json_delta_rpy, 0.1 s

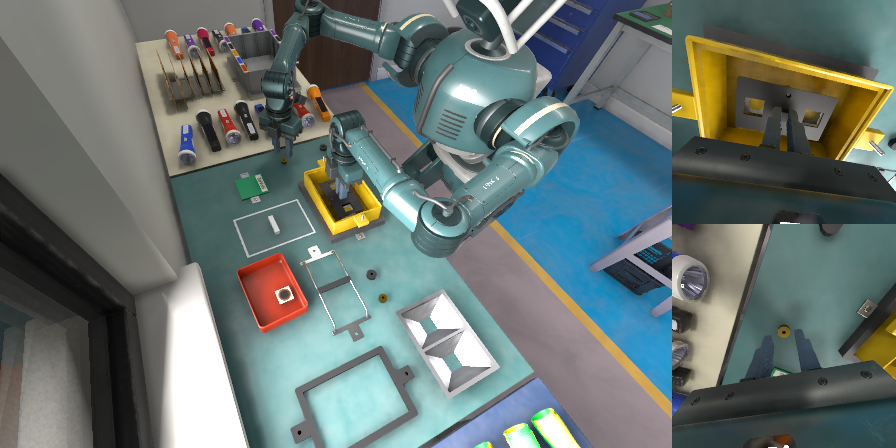R 458 -214 49, 0 -1 -100, -62 78 0, 30. L 375 4 52, 0 0 -100, 1 100 0, 10. Base. Camera 677 506 690, -30 -52 -80, -90 44 5

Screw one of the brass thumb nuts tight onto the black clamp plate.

{"right": {"position": {"x": 0.0, "y": 0.0, "z": -6.7}}, "left": {"position": {"x": -0.2, "y": 0.0, "z": -2.6}, "grip": 0.00}}
